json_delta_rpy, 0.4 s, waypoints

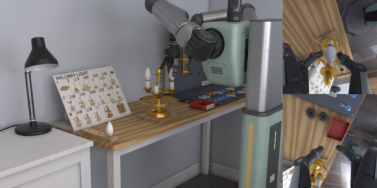R 480 -336 214, 0 -1 -100, -92 -39 0, 33, tips 0 -26 145, 23 103 129, 0 24 146, -23 100 132. L 467 -91 247, 4 6 -100, -88 48 -1, 37, tips 0 28 144, 23 -101 131, 0 -26 147, -23 -102 129. Base. Camera -858 1639 630, 65 -73 -23, -75 -67 0

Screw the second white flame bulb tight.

{"right": {"position": {"x": 0.2, "y": 0.0, "z": 0.0}, "thumb": {"thumb_x": 0.0, "thumb_y": 0.2, "thumb_z": 0.2}, "index": {"index_x": 0.0, "index_y": 0.0, "index_z": 0.2}, "middle": {"middle_x": 0.0, "middle_y": 0.4, "middle_z": 0.1}, "ring": {"ring_x": 0.0, "ring_y": 2.9, "ring_z": -2.8}}, "left": {"position": {"x": -0.1, "y": 0.3, "z": -0.2}, "rotation": {"roll": 0.0, "pitch": 0.2, "yaw": 0.1}, "grip": 0.23, "thumb": {"thumb_x": 0.0, "thumb_y": -4.0, "thumb_z": 0.0}, "index": {"index_x": 0.0, "index_y": -2.2, "index_z": -2.2}, "middle": {"middle_x": 0.0, "middle_y": 5.0, "middle_z": 0.0}, "ring": {"ring_x": 0.0, "ring_y": -0.3, "ring_z": -0.3}}, "base": {"forward": 0.0, "left": 0.1, "turn_left": 0.0}}
